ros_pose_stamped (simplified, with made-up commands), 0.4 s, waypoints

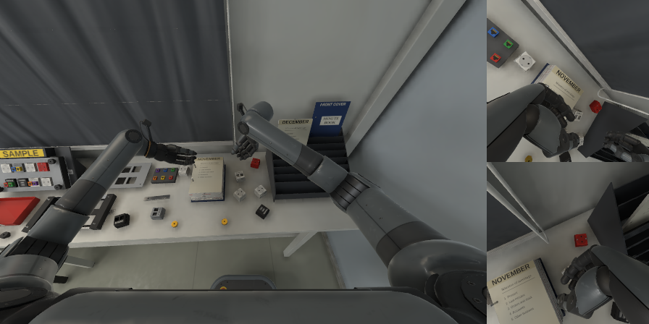R 608 30 205, -23 69 -68, 47 -54 -70, 15, tips 17 31 123, 25 63 124, 6 63 125, -14 63 121. L 584 213 221, 0 -99 -13, -40 -12 91, 19, tips 17 -29 124, 25 -65 125, 6 -64 125, -14 -64 121. Base. Head 0 50. Camera 127 0 722, 64 0 -77, 0 -100 0
right_pose: {position: {x: 0.6084, y: 0.0295, z: 0.2053}, orientation: {x: -0.878, y: -0.269, z: 0.008, w: 0.397}}
right_gripper: {position: 0.0153}
right_thumb: {thumb_x: 0.0167, thumb_y: 0.0311, thumb_z: 0.1234}
right_index: {index_x: 0.0250, index_y: 0.0629, index_z: 0.1244}
right_middle: {middle_x: 0.0056, middle_y: 0.0629, middle_z: 0.1246}
right_ring: {ring_x: -0.0140, ring_y: 0.0632, ring_z: 0.1209}
left_pose: {position: {x: 0.5841, y: 0.2132, z: 0.2212}, orientation: {x: 0.735, y: -0.157, z: 0.135, w: 0.646}}
left_gripper: {position: 0.0193}
left_thumb: {thumb_x: 0.0168, thumb_y: -0.0288, thumb_z: 0.1237}
left_index: {index_x: 0.0251, index_y: -0.0648, index_z: 0.1246}
left_middle: {middle_x: 0.0056, middle_y: -0.0644, middle_z: 0.1250}
left_ring: {ring_x: -0.0141, ring_y: -0.0643, ring_z: 0.1213}
base: {forward: 0.0000, left: 0.0000, turn_left: 0.000}
head: {pan: -0.002, tilt: 0.880}

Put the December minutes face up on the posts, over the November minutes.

right_pose: {position: {x: 0.6405, y: -0.0554, z: 0.2647}, orientation: {x: -0.812, y: -0.470, z: 0.014, w: 0.345}}
right_thumb: {thumb_x: 0.0168, thumb_y: 0.0311, thumb_z: 0.1234}
right_index: {index_x: 0.0244, index_y: 0.0622, index_z: 0.1242}
right_middle: {middle_x: 0.0056, middle_y: 0.0631, middle_z: 0.1245}
right_ring: {ring_x: -0.0139, ring_y: 0.0633, ring_z: 0.1209}
left_pose: {position: {x: 0.5729, y: 0.1421, z: 0.2720}, orientation: {x: 0.706, y: -0.327, z: 0.253, w: 0.575}}
left_gripper: {position: 0.0191}
left_thumb: {thumb_x: 0.0170, thumb_y: -0.0288, thumb_z: 0.1237}
left_index: {index_x: 0.0249, index_y: -0.0649, index_z: 0.1246}
left_ring: {ring_x: -0.0139, ring_y: -0.0635, ring_z: 0.1213}
